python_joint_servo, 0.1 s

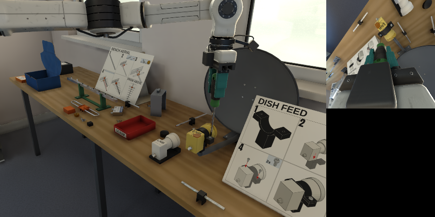R joints 27 89 77 31 -78 -96 162, 797 -495 299, 0 -1 -100, 64 77 0, 33. Torso joints 390. Base. Camera 169 -772 526, 74 55 -39, 61 -79 2
arm.servo_j([0.478, 1.561, 1.342, 0.532, -1.370, -1.672, 2.831])
arm.gripper.move(0.033)
torso.move(0.390)
base.move(0.000, 0.000, 0.000)

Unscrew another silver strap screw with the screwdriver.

arm.servo_j([0.477, 1.559, 1.340, 0.533, -1.368, -1.671, 2.865])
arm.gripper.move(0.000)
